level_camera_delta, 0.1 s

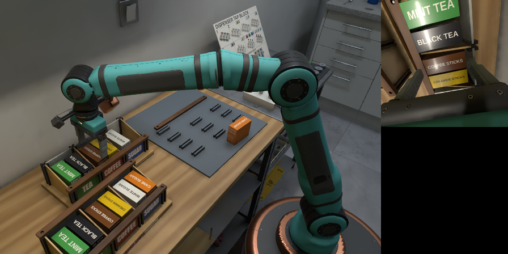R -271 663 728, 0 100 0, -80 0 60, 94. Camera 780, 3 62 79, 100 -5 0

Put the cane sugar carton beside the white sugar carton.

R547469520500487500500
